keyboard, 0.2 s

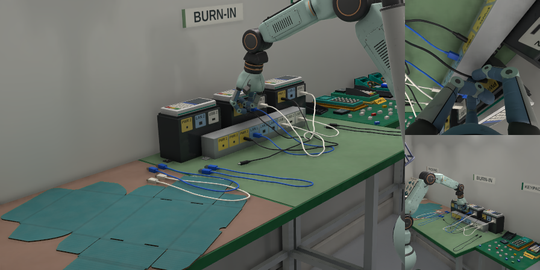R 119 430 1743, -16 97 18, -70 -24 67, 15, tips 0 28 101, 9 2 130, -8 2 130. Base. Camera 1338, -2 27 96, 100 6 0

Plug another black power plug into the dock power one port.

> a4 f1 w5 j1 x15
